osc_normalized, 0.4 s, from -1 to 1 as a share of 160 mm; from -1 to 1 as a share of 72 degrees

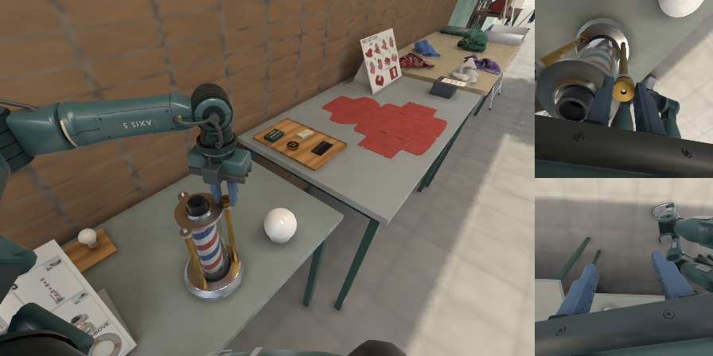R 330 -310 430, -1 0 -100, -100 9 1, 64. L 427 258 277, 0 0 -100, 11 -99 0, 24. Base. Head 22 41. Camera 108 32 670, 70 28 -66, 38 -93 0

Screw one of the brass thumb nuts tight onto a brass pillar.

[0.000, 0.000, 0.000, 0.000, 0.000, 0.000, -0.17, 0.001, -0.006, 0.000, 0.000, -0.001, -0.002, 0.29, 0.000, 0.000, 0.000, 0.000, 0.000]
